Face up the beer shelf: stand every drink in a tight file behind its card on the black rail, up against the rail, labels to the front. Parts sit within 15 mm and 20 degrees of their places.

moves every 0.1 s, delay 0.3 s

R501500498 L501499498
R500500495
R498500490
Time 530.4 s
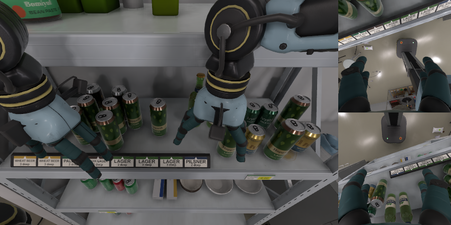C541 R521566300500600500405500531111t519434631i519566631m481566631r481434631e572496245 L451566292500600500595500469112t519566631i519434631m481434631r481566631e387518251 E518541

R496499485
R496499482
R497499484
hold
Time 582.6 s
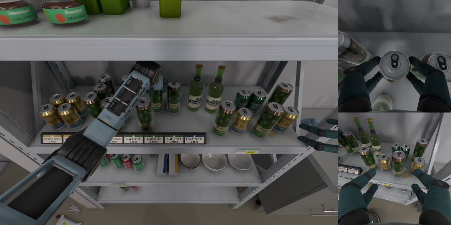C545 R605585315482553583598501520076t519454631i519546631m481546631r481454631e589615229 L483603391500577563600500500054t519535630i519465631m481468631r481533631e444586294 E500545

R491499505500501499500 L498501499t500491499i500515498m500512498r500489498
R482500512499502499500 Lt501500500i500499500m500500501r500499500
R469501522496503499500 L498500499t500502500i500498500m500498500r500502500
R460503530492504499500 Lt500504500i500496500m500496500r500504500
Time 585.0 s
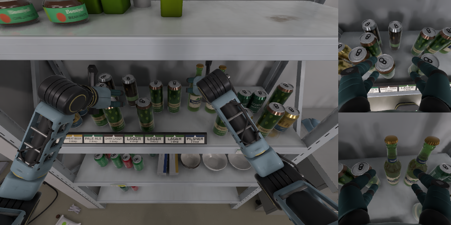C545 R531588375508557582600499491076t519454631i519546631m481546631r481454631e571600283 L443588352506567574600499493071t519543631i519456631m481457631r481544631e407602269 E500545

L442499458498503501500
L443499459499503501500
L445500460499503501500
L449500462499502501500
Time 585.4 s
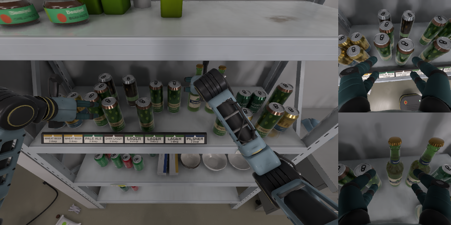C545 R530588376507556582600500491076t519454631i519546631m481546631r481454631e569600284 L424588338508570571600499490071t519543631i519456631m481457631r481544631e395603253 E500545

L458500469
L469500476499501501500
L482499486
hold
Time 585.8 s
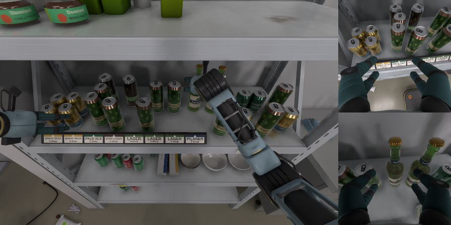C545 R530588376507556582600500491076t519454631i519546631m481546631r481454631e569600284 L406588326511570570599499486071t519543631i519456631m481457631r481544631e395606238 E500545

hold
hold
hold
hold
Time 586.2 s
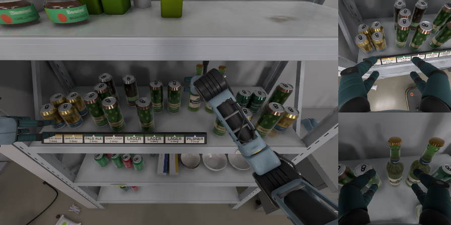C545 R530588376507556582600500491076t519454631i519546631m481546631r481454631e569600284 L400588321511571570599499485071t519543631i519456631m481457631r481544631e396607234 E500545

hold
hold
R502500498 L503499499
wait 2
R502499499 L502499498
hold
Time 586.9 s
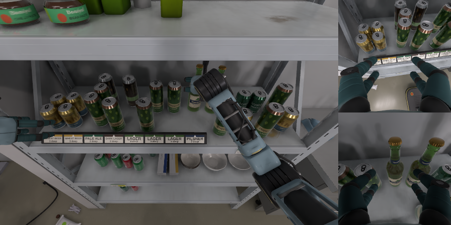C545 R530588376507556582600500491076t519454631i519546631m481546631r481454631e569600284 L399588321511571569599499485071t519543631i519456631m481457631r481544631e396607233 E500545

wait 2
R502506506502501500500
R503514514504501500500
R504523524506500500500
R504530530507500500500
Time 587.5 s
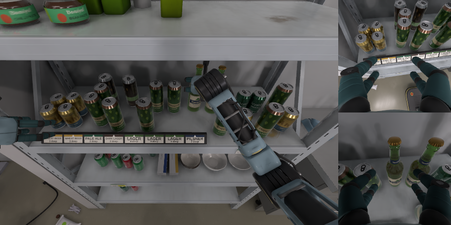C545 R530588376507556582600500491076t519454631i519546631m481546631r481454631e570600284 L400588321511571570599499485071t519543631i519456631m481457631r481544631e396607233 E500545

R505534533507500500500
R505535533506500500500
R504530528
R503523521503499500500
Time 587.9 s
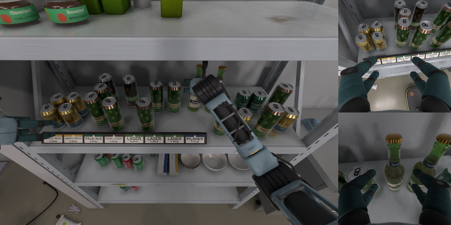C545 R531595384508552585600500490076t519454631i519546631m481546631r481454631e569601283 L400588321511571570599499485071t519543631i519456631m481457631r481544631e396607234 E500545

R502514511
hold
R502502500501500500500
R502500499
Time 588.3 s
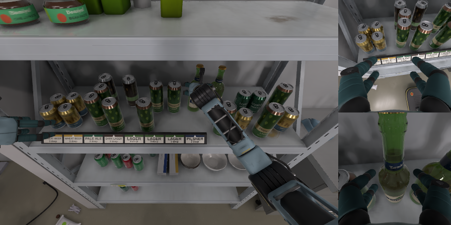C545 R532605394508548587600500490076t519454631i519546631m481546631r481454631e567601283 L400588321511571570599500485071t519543631i519456631m481457631r481544631e396607233 E500545

hold
hold
Rt500512500i500489500m500489500r500511500
hold
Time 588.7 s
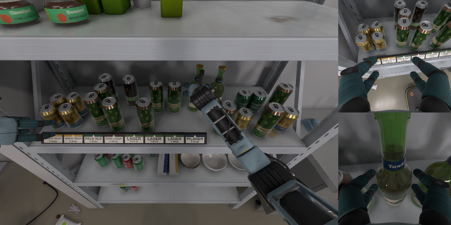C545 R532607395508546588600500491076t519454631i519546631m481546631r481454631e566601284 L400588321511571570599499485071t519543631i519456631m481457631r481544631e396607233 E500545

Rt500511500i500489500m500489500r500511500
Rt500502500i500498500m500498500r500502500
Rt500511499i500484498m500483498r500516498
Rt500521495i500468492m500468492r500531492
Rt500527493i500460488m500460488r500539488
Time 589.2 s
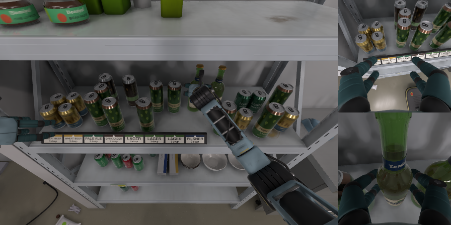C545 R532607395508547588600500491060t519462631i519539631m481539631r481461631e567601283 L400588321511571570599499485071t519543631i519456631m481457631r481544631e396607233 E500545

Ri500462488
R502498499500500500500
R502496499t500525494m500462488r500536489e502496504
R502493499499500500500t500524494i500463489m500463489
R501490499499500500500
R500489498i500464490r500535490
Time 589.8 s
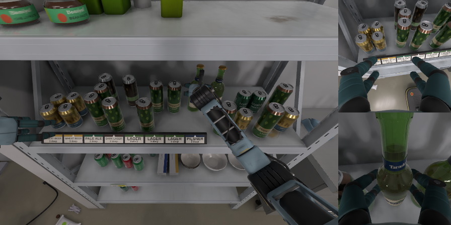C545 R532607395508547588600500491057t519464631i519537631m481537631r481463631e566601284 L400588321511571570599499485071t519543631i519456631m481457631r481544631e396607233 E500545

hold
R500494496
R501494496
hold
